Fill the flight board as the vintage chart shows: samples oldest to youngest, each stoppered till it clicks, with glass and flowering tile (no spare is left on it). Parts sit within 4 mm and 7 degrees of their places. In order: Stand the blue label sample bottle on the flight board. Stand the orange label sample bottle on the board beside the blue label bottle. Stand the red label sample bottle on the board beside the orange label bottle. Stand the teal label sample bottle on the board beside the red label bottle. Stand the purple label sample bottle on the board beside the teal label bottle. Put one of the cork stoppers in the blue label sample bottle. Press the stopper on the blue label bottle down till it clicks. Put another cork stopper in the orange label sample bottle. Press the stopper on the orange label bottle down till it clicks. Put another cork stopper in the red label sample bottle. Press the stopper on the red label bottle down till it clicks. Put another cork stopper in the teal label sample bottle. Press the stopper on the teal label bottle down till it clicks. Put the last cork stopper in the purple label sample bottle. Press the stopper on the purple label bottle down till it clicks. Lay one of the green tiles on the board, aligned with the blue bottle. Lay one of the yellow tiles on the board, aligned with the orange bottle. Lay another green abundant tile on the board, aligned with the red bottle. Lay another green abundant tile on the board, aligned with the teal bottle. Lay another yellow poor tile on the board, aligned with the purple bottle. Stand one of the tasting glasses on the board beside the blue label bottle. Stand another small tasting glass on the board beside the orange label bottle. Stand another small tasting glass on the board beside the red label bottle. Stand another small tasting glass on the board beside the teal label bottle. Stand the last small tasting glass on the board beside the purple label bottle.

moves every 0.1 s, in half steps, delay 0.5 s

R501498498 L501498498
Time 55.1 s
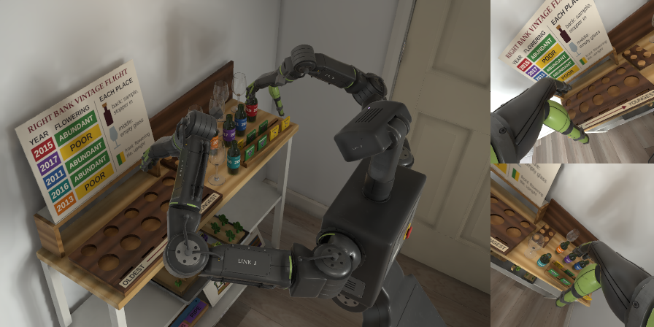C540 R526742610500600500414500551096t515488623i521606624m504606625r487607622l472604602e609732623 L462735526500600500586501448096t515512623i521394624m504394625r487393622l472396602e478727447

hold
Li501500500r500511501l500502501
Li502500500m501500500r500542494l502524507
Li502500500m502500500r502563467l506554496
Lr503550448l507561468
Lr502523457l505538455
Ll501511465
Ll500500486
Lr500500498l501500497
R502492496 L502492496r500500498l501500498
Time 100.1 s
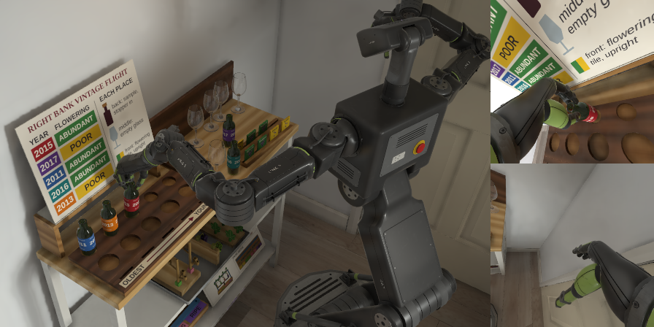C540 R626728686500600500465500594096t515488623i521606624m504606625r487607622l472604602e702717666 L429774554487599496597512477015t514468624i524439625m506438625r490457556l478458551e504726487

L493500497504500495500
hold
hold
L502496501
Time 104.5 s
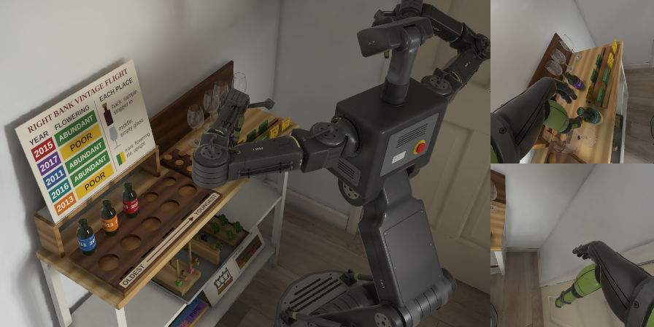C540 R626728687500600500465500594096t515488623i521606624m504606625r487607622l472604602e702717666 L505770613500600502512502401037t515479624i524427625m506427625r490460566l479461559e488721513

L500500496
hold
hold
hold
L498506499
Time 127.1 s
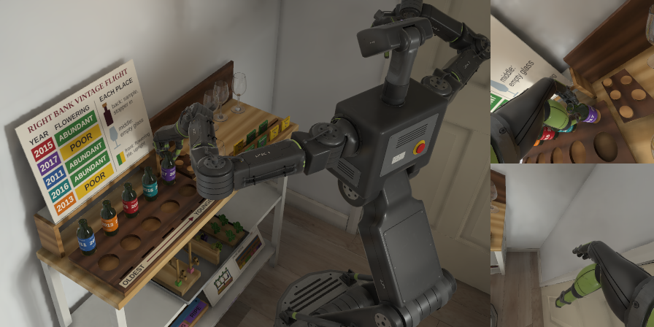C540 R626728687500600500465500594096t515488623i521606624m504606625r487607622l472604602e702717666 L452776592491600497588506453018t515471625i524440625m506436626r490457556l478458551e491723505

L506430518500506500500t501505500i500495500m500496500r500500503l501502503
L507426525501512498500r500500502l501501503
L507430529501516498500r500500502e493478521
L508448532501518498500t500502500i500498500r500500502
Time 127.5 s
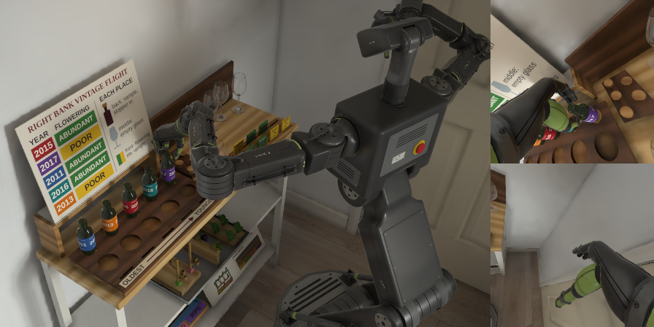C540 R626728687500600500465500594096t515488623i521606624m504606625r487607622l472604602e702717666 L452772592491600497588506453032t514477625i524430625m506429626r490459560l478460554e492722505

L508470532501522498500
L509502534501526498500r500501501l500500501
L509528536502530496500
L510552537502532496500
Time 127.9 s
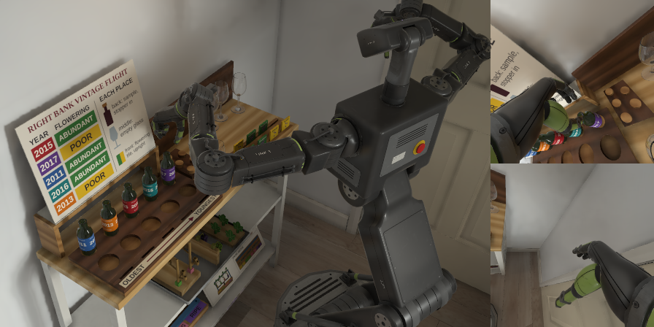C540 R626728687500600500465500593096t515488623i521606624m504606625r487607622l472604602e702717666 L453757597491600498584506446041t515481625i524426625m506425626r490459564l479461559e490719508

L510564537502534496500
L510570539502536496500
L509570541503536497500
L511576541503536497500
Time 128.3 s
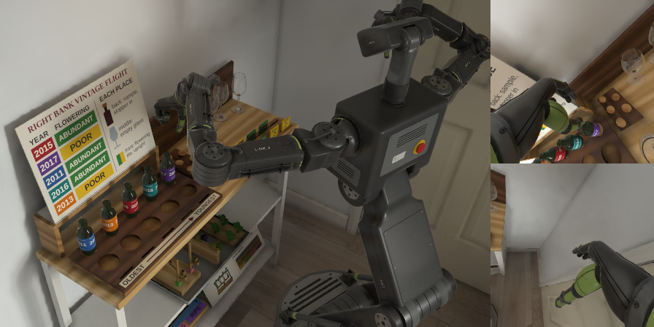C540 R626728687500600500465500593096t515488623i521606624m504606625r487607622l472604602e702717666 L455756605493600499572504431042t515482625i524425625m506425626r490460566l479461560e489718512

L512580544502534496500
L513576542501528498500e487514547
L510568537503520499500e488510543
L508552527503514499500e494512534
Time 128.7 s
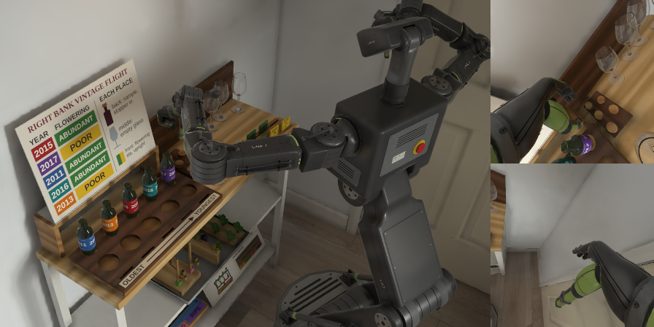C540 R626728687500600500465500594096t515488623i521606624m504606625r487607622l472604602e702717666 L457771614496600501552503414042t515482625i524425625m506425626r490460566l479461560e487720517

L505538515
L504518506500502500500
L503504499
hold
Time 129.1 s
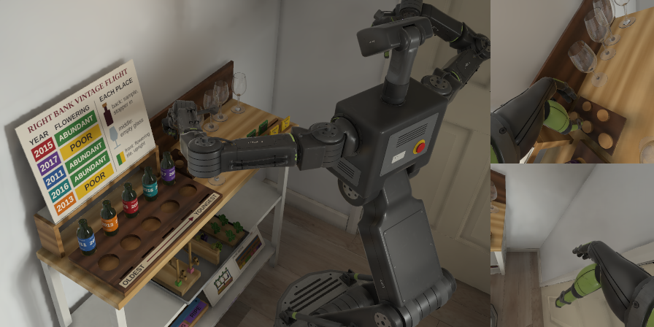C540 R626728687500600500465500594096t515488623i521606624m504606625r487607622l472604602e702716666 L459788623499600502532503405042t515482625i524425625m506425626r490460566l479461560e484723527

hold
L499504502
L498512504
L499518502
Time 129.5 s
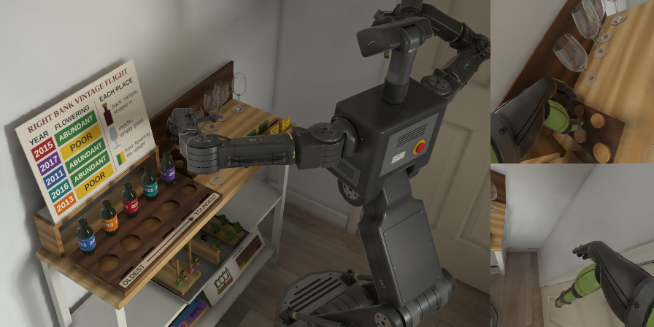C540 R626728687500600500465500594096t515488623i521606624m504606625r487607622l472604602e702717666 L460793625499600503529503404042t515482625i524425625m506425626r490460566l479461560e484725530

L500522500
L501522498
L501518498t500493500i500506500m500507500
L501512498t500487500i500512500m500513500
L501504498t500488500i500512500m500513500
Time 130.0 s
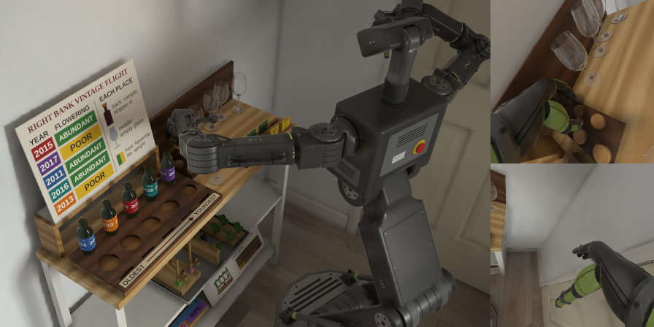C540 R626728687500600500465500594096t515488623i521606624m504606625r487607622l472604602e702717666 L459796626499600503529503404042t515482625i524425625m506425626r490460566l479461560e484726531

L501500498t500498499i500501499m500502499
Lt500494498i499501499m500503498r500500499l500499499
Lt501487496i499504499m500506497r500500497l501500497
Lt501483496i499507499m500508497l501500497
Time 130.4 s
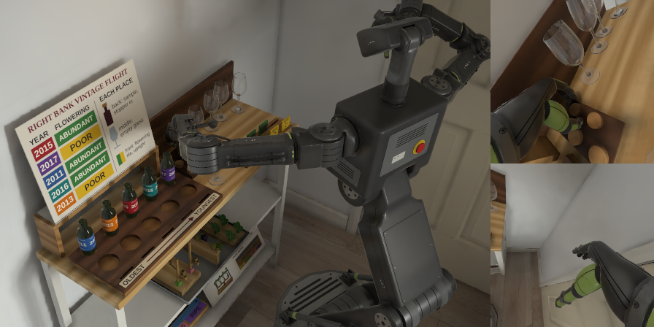C540 R626728687500600500465500593096t515488623i521606624m504606625r487607622l472604602e702717666 L459800626499600503529503404030t515476625i524430626m506431626r490460566l479461560e484728532

Lt501485496m499508497r500500497l501500497
Lt501484496i499507498m499510497r500500497l501500497
Lt500490498i499505499m500507498
Lr500500497l500500498
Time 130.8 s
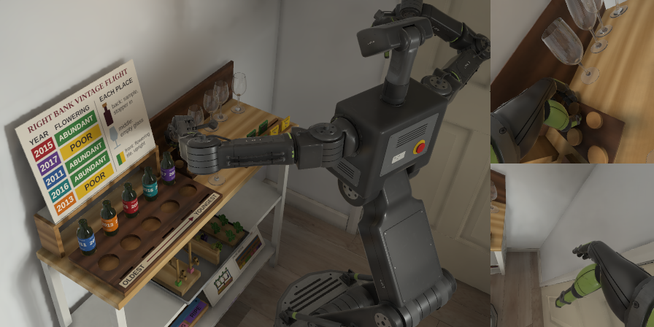C540 R626728687500600500465500594096t515488623i521606624m504606625r487607622l472604602e702717666 L459801626499600503529503404022t515472624i523435625m506434625r490460565l479461559e484728532

Lt500489497l500500498
Lr500499497
Ll500499498
hold
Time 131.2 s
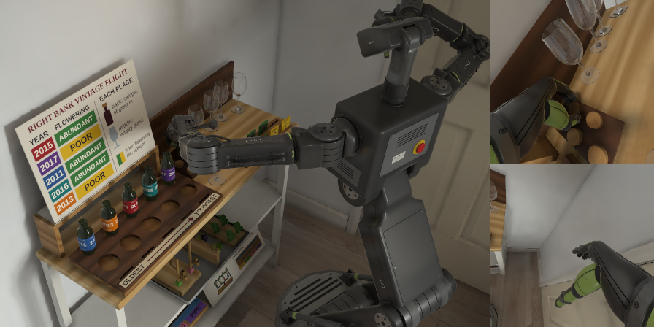C540 R626728687500600500465500594096t515488623i521606624m504606625r487607622l472604602e702717666 L459801626499600503529503404021t515471624i524436625m506435625r490460561l480461555e484728532

hold
L501500498r499499499l500499499
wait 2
L501482498t501489497r500499499l500499499
L502464496
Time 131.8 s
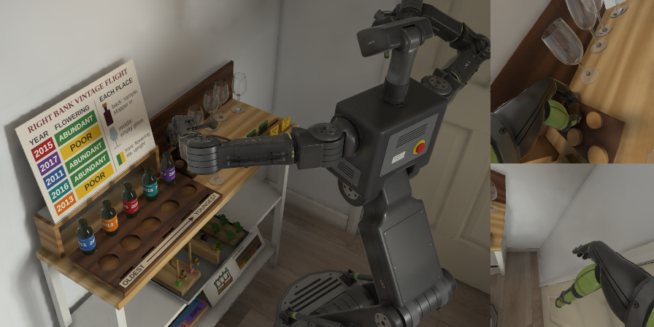C540 R626728687500600500465500594096t515488623i521606624m504606625r487607622l472604602e702717666 L459801626499600503529503404021t515471624i523436625m507435626r490459557l479460551e484728532

L502444486r500498499l500499500
L502434470502498501500
L499420456502494501500
L498412447501492498500t501488497
L495406444501492498500
L491408444501490498500t501486496i499506498m499508497
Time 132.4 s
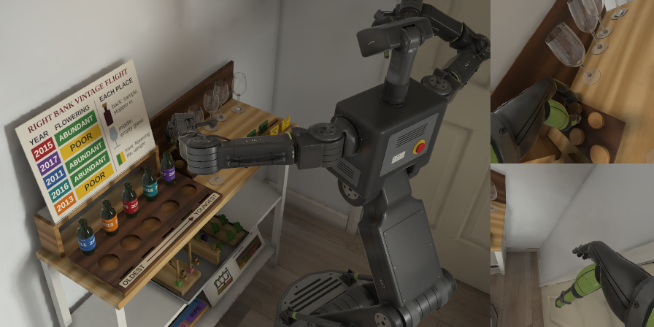C540 R626728687500600500465500594096t515488623i521606624m504606625r487607622l472604602e702717666 L459796626499600503529503404021t515471624i523436625m507435626r490458556l478458551e484726529

L486412440503488499500t501485496i499507498
L480420435503486499500t501484495m499509496
L473440426503482497500m500509497
L466460416503476497500
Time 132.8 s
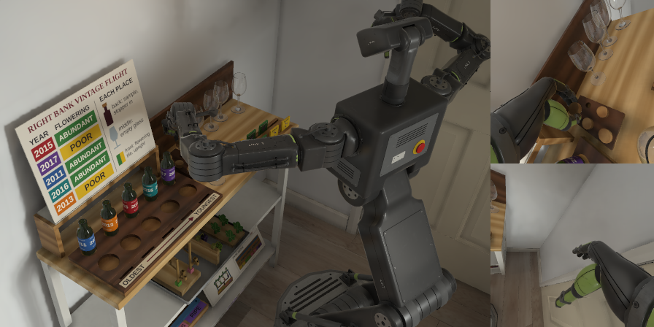C540 R626728686500600500465500593096t515488623i521606624m504606625r487607622l472604602e702717666 L459779616499600504534504406021t515471624i523436625m507435626r490457556l478458551e487722516

L457478410503472497500
L450490407505470498500t501490498i500505499m500506498
L445494405505466498500t501490497
Re499500502 L441496408505464498500i499505498e529516462
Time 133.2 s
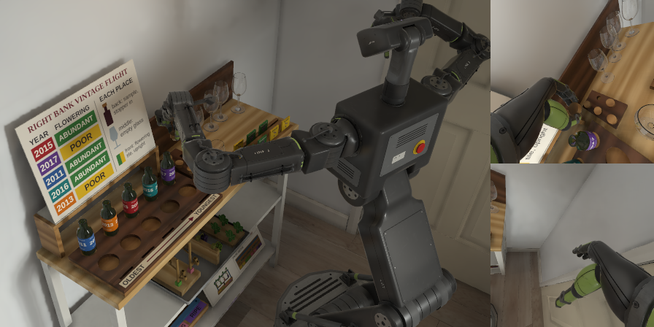C540 R626728687500600500465500593096t515488623i521606624m504606625r487607622l472604602e702717666 L455761602499600506543506410021t515471624i523436625m506435625r490457556l478458551e492721505

L440496410505464498500
L440496412505464498500
L440498410505464498500
L440498410507464499500
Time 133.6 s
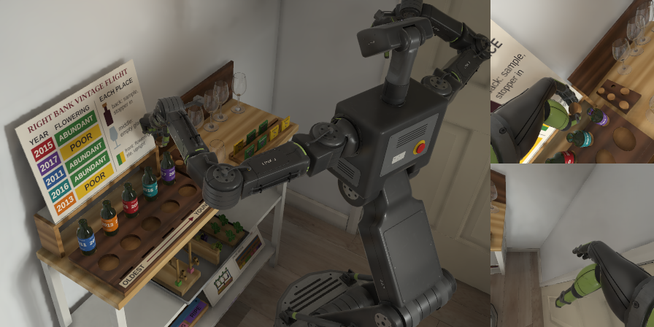C540 R626728686500600500465500593096t515488623i521606624m504606625r487607622l472604602e702717666 L445757583499600510561508422021t515471624i524436625m506435626r490457556l478458551e499723493

L443498409504466500500
L444498407504468500500e510508491
L447498410504470500500t501488497e503510497
L448500407504470500500t501489498
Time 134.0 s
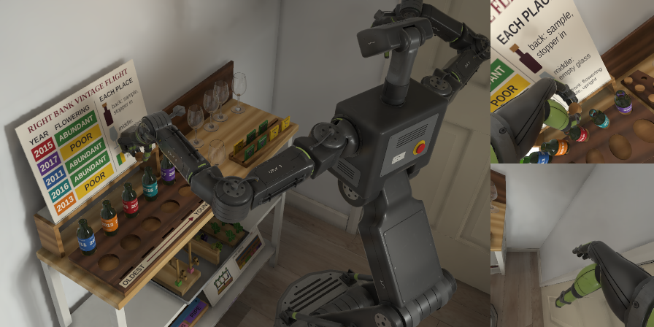C540 R626728686500600500465500594096t515488623i521606624m504606625r487607622l472604602e702717666 L431757563499599514581509442021t515472624i523436625m506435626r490457556l478458551e503726488

L450500407504474500500t501488497
L455500412503478499500t501489498
L462498425503482499500t501488497
L468500437502486501500t501487496i499506498m500507497
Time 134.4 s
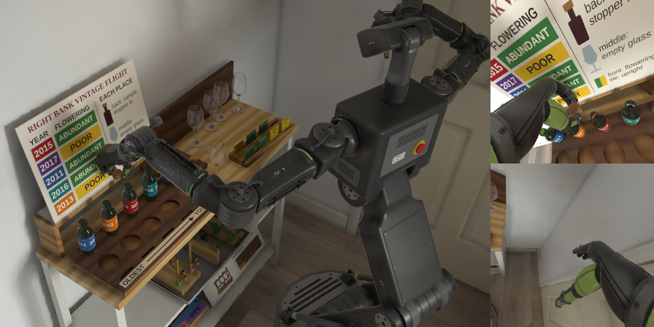C540 R626728686500600500465500593096t515488623i521606624m504606625r487607622l472604602e702717666 L418757543496598518593511464021t515472624i523436625m506435626r490457556l478458551e505727486

L477504456t501485495i499507498m500508497
L487510473499496502500t501484495m500509497
L497508488t501487497i499506499m499507498
L500500496t500490498i500505499m499506498
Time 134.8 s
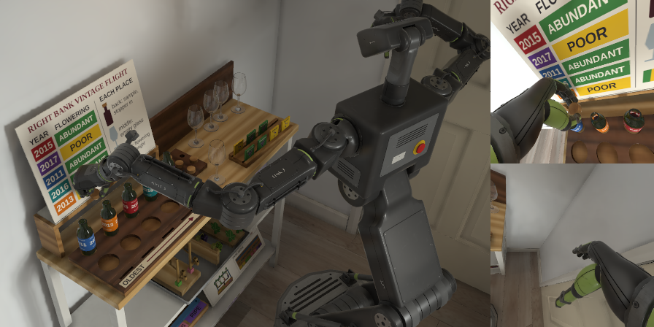C540 R626728686500600500465500593096t515488623i521606624m504606625r487607622l472604602e702717666 L407757524494598520598510482021t515472624i523436625m506435626r490457556l478458551e504727487

hold
hold
Lt501489497
hold
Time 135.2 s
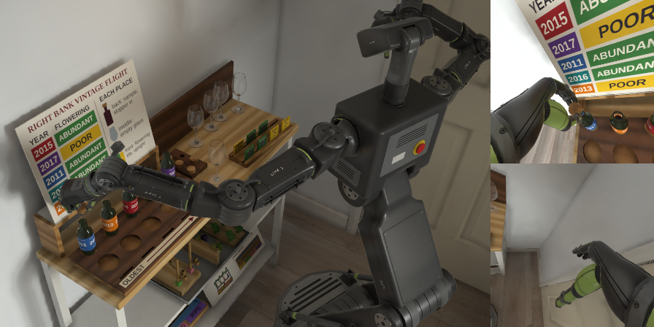C540 R626728686500600500465500593096t515488623i521606624m504606625r487607622l472604602e702717666 L402759515493598521599510487021t515471624i523436625m507435626r490457556l478458551e503726488

hold
L503496503
hold
hold
hold
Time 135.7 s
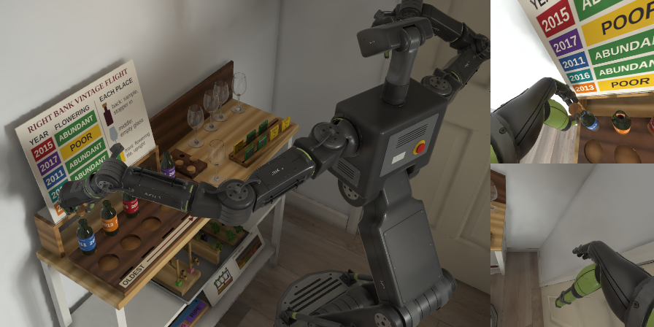C540 R626728686500600500465500594096t515488623i521606624m504606625r487607622l472604602e702717666 L402760515492598521599511487021t515471624i524436625m506435626r490457556l478458551e503726488

L501510503
L500522504
L502524505
L503520503
L502514501
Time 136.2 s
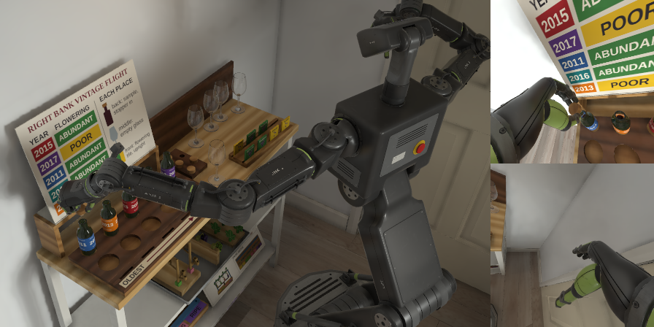C540 R626728686500600500465500594096t515488623i521606624m504606625r487607622l472604602e702717666 L402759515492598521599511487021t515471624i524436625m506435626r490457556l478458551e503726488

L503508499
L503504499
L503500497498500499500
L503500497496500498500
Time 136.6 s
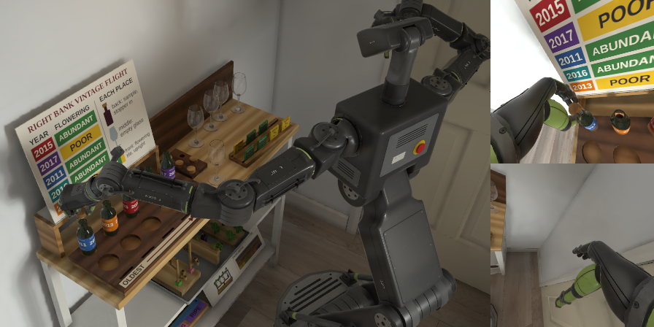C540 R626728686500600500465500594096t515488623i521606624m504606625r487607622l472604602e702717666 L402764516492598521599510487021t515471624i524436625m506435626r490457556l478458551e504726488

L502500501492500499500
L500500506484500497500
L500502511480500496500
L501500509486500496500
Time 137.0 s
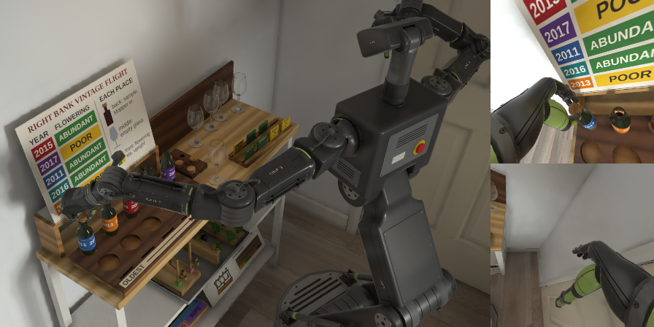C540 R626728686500600500465500593096t515488623i521606624m504606625r487607622l472604602e702717666 L402766516492598521599510487021t515471624i524436625m506435626r490457556l478458551e504726488

hold
hold
hold
L503502503494500500500t502486496i498507497m501507497
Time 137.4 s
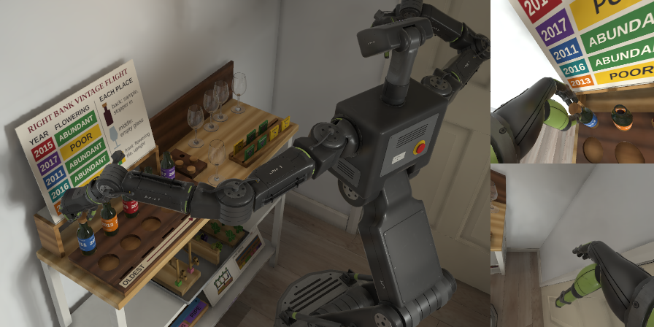C540 R626728686500600500465500594096t515488623i521606624m504606625r487607622l472604602e702717666 L402767515494599512599507487021t515471624i524436625m506435626r490457556l478458551e502725489

L501504507487500499500i498507497m500507497r500500501
L501502507490500498500t500495499i500502499m500502499r500501500
L501496503t500501500i501499501m499499500r500500499
L503488499t500503500i501496501m500497500r500500499
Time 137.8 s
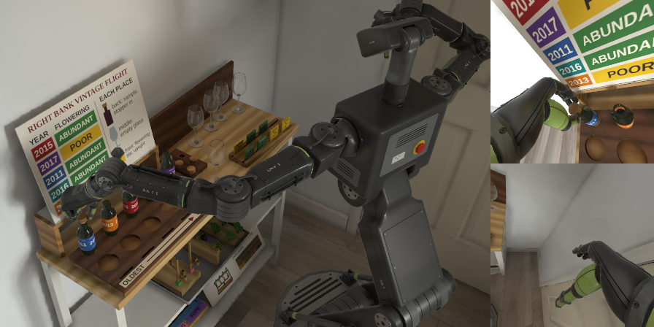C540 R626728686500600500465500594096t515488623i521606624m504606625r487607622l472604602e702717666 L402767516495600508599506486021t515471624i524436625m506435626r490457556l478458551e502725490

L503482499t500505500i500495500m500495500
L503480499498500499500
L503480499496500498500r500501503l500501501
Lr500501504l501502505
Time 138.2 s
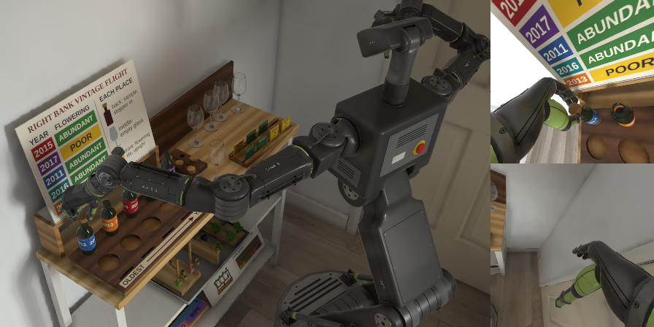C540 R626728686500600500465500593096t515488623i521606624m504606625r487607622l472604602e702717666 L402768517496600502599504486022t515472624i524436624m506434625r490457556l478458551e500725491

Li499499501r500502507l500501503
Ll501501505
Lt500494500i500509501m501511500r500501506l501501505
Lt500495500i500506500
